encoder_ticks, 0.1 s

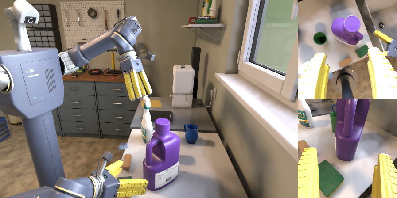R joints 30 36 -25 95 -104 64 -67, 660 -171 117, 40 85 -34, 90 -43 0, 110. L joints 119 20 -107 101 -107 77 -121, 628 1 364, 39 -16 -91, -4 -99 16, 82. Camera 899 -653 620, -32 88 -36, 94 35 0
2389,2458,1762,3125,866,2775,1283,110,3407,2274,833,3199,827,2929,674,82

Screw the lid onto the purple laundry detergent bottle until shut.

done
